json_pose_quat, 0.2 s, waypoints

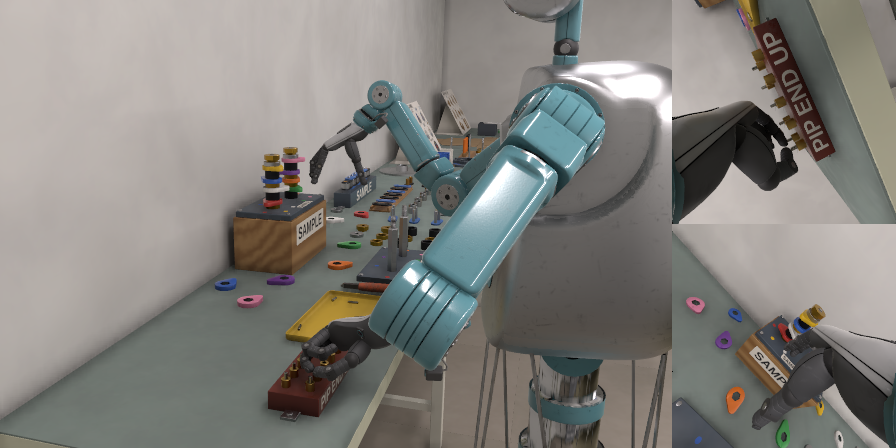R 541 -360 220, 0 0 -100, 99 17 0, 96, tips 15 -12 123, 21 106 124, 4 106 125. L 368 290 58, 49 79 -37, -85 53 0, 0, tips 18 -35 106, 19 -55 108, 6 -44 68. Base. Camera 30 1142 517, 32 -92 -25, -95 -33 0
{"right": {"position": [0.541, -0.360, 0.220], "rotation": [0.001, -0.644, -0.765, 0.001], "gripper": 0.096, "thumb": [0.015, -0.012, 0.123], "index": [0.021, 0.106, 0.124], "middle": [0.004, 0.106, 0.125]}, "left": {"position": [0.368, 0.290, 0.058], "rotation": [0.489, -0.402, 0.725, 0.272], "gripper": 0.000, "thumb": [0.018, -0.035, 0.106], "index": [0.019, -0.055, 0.108], "middle": [0.006, -0.044, 0.068]}, "base": [0.000, 0.000, 0.000]}

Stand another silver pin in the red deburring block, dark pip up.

{"left": {"position": [0.371, 0.268, 0.075], "rotation": [0.428, -0.451, 0.738, 0.264], "gripper": 0.015, "thumb": [0.017, -0.023, 0.107], "index": [0.017, -0.070, 0.107], "middle": [0.006, -0.043, 0.071]}}
